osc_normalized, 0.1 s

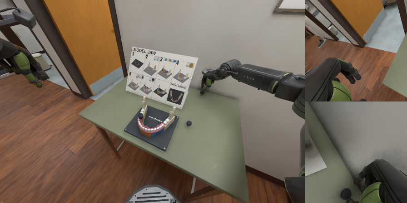R 657 -371 925, 0 0 -100, 100 0 0, 19, tips 15 23 124, 15 70 125, 6 43 73, -10 40 66, -22 39 59. L 434 370 1156, 1 1 -100, -86 -50 -2, 40, tips 15 -19 125, 24 -74 126, 6 -74 125, -10 -40 66, -22 -39 59. Base. Head -3 44. Camera 104 -3 1354, 72 -3 -70, -5 -100 0

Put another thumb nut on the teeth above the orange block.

[-0.002, -0.002, -0.056, 0.013, 0.003, 0.001, 0.60, 0.001, -0.017, 0.009, 0.002, 0.016, 0.008, -0.006, 0.000, 0.001, 0.006, 0.000, 0.004, 0.000, 0.000, 0.000, 0.000, 0.000, 0.000, 0.000, 0.000, 0.000, 0.17, 0.000, 0.000, 0.000, 0.000, 0.000, 0.000, 0.000, 0.000, 0.000, 0.000, 0.000, 0.000, 0.000, 0.000, 0.000, 0.000, 0.000, 0.000, 0.000, 0.000]
